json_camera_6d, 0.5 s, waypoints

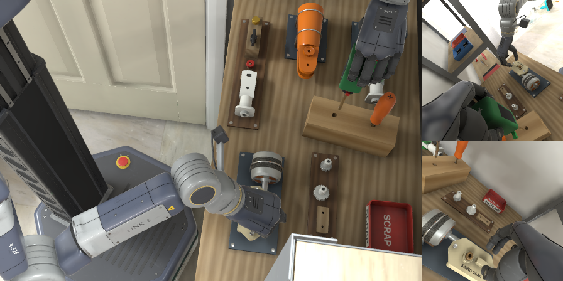R 88 146 1049, -1 40 92, 99 12 -4, 27, tips 15 26 124, 24 68 126, 7 68 125, -10 40 66, -21 39 60. L 271 -141 992, 0 42 91, 26 -88 41, 36, tips 14 -23 124, 21 -74 126, 4 -75 125, -13 -68 122, -28 -69 109. Base. Camera 1935, 1 -41 -91
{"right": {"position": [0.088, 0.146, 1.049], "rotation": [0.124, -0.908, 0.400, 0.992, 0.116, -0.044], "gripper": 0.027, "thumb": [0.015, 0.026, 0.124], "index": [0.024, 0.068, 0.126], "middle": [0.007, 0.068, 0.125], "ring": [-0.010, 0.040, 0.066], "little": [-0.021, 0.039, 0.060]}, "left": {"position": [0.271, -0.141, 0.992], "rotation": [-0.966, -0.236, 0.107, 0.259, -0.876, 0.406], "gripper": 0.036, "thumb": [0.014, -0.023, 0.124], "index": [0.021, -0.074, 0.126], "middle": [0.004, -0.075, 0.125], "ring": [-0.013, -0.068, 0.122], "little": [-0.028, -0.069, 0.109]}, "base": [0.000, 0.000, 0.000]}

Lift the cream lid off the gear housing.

{"right": {"position": [0.086, 0.153, 1.063], "rotation": [0.124, -0.908, 0.400, 0.992, 0.116, -0.044], "gripper": 0.027, "thumb": [0.015, 0.026, 0.124], "index": [0.024, 0.068, 0.126], "middle": [0.007, 0.068, 0.125], "ring": [-0.010, 0.040, 0.065], "little": [-0.021, 0.039, 0.059]}, "left": {"position": [0.268, -0.128, 1.010], "rotation": [-0.966, -0.243, 0.088, 0.258, -0.880, 0.398], "gripper": 0.021, "thumb": [0.016, -0.052, 0.114], "index": [0.020, -0.054, 0.120], "middle": [0.004, -0.063, 0.122], "ring": [-0.012, -0.068, 0.122], "little": [-0.028, -0.069, 0.109]}, "base": [0.000, 0.000, 0.000]}
